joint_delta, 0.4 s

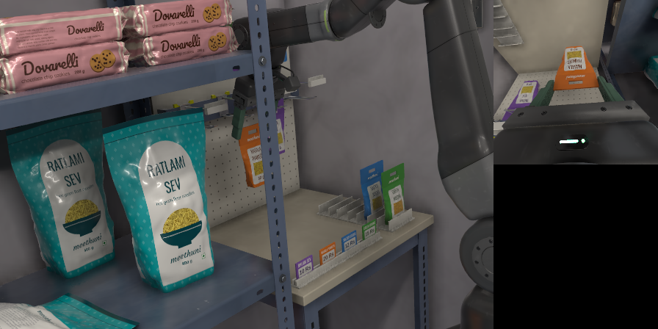R joints -25 23 72 -2 63 5, 600 172 280, 35 13 -93, -35 94 0, 83. Torso joints 332. Base. Camera -539 658 547, 89 -36 -27, -40 -91 -10

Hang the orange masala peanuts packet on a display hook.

R449543413483545553498 B500500500
